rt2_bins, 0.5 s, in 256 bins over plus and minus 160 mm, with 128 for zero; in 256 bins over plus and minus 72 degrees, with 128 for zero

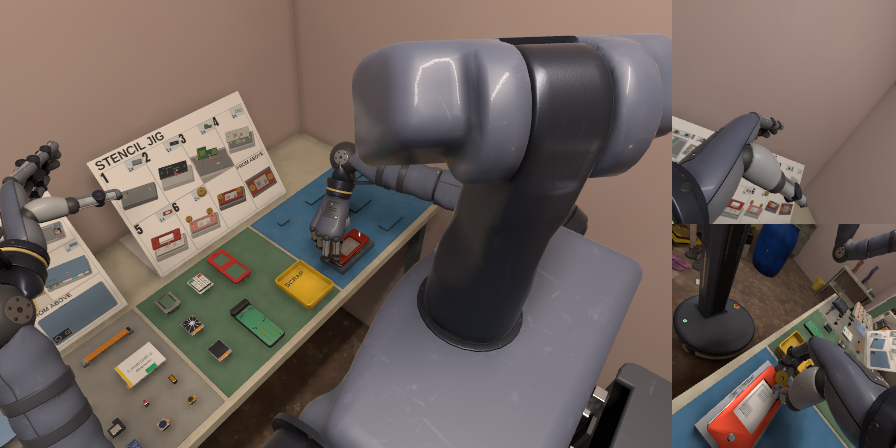R 448 -313 44, 0 0 -100, -33 94 0, 16, tips 15 31 124, 25 62 125, 6 62 125, -10 40 63, -21 39 57. L 587 75 441, 18 -98 -9, -95 -15 -29, 96, tips 15 12 123, 21 -106 124, 4 -106 125, -13 -107 122, -28 -104 102. Base. Camera -1 225 824, 46 -55 -70, -77 -64 0

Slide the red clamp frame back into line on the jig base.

0 128 128 128 128 129 70 253 129 129 128 128 129 129 129 128 128 128 128 124 128 128 125 128 128 128 128 128 128 0 128 128 128 128 128 128 128 128 128 128 128 128 128 128 128 128 128 128
